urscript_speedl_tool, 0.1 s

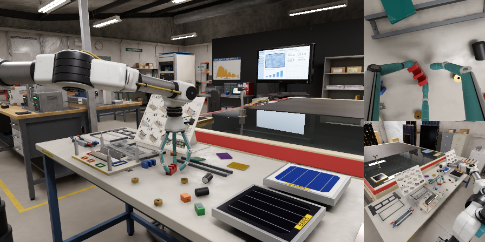R -30 348 918, 0 100 0, 9 0 -100, 50, tips 0 -36 199, 19 11 197, -30 21 199. Base. Camera 374, 0 18 98, 100 2 0

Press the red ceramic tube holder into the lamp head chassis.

speedl(in_tool([-0.003, -0.005, -0.013, 0.00, 0.00, 0.00]), a=5)
rq_move(193)
set_thumb([0.000, 0.016, -0.009])
set_index([-0.012, -0.005, -0.004])
set_middle([0.013, -0.009, 0.000])
set_base([0.000, 0.000, 0.00])
